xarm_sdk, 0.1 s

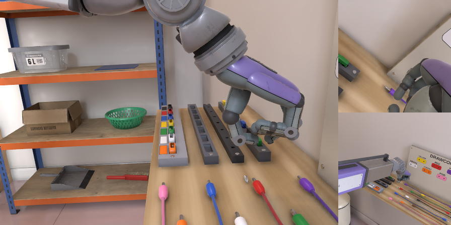R 785 113 58, -1 0 -100, 97 23 -1, 0, tips 18 36 103, 19 59 104, 6 36 86, -9 31 77, -18 32 69. Base. Camera 740 -242 212, -22 94 -28, 98 21 -5
arm.set_servo_cartesian([784.9, 112.8, 57.9, -179.7, -0.1, 103.4])
arm.set_gripper_position(0)
arm.move_thumb(17.7, 35.8, 103.3)
arm.move_index(19.0, 59.2, 103.6)
arm.move_middle(6.4, 35.7, 85.6)
arm.move_ring(-8.8, 30.9, 77.0)
arm.move_little(-18.4, 32.0, 69.4)
base.move(0.0, 0.0, 0.0)

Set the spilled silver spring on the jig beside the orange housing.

arm.set_servo_cartesian([781.0, 115.0, 53.1, -179.8, -0.1, 109.9])
arm.move_thumb(17.7, 35.3, 103.9)
arm.move_index(18.7, 60.9, 104.0)
arm.move_middle(6.4, 36.1, 87.2)
arm.move_ring(-9.3, 31.2, 77.8)
arm.move_little(-18.3, 32.8, 71.0)
base.move(0.1, 0.0, 0.0)
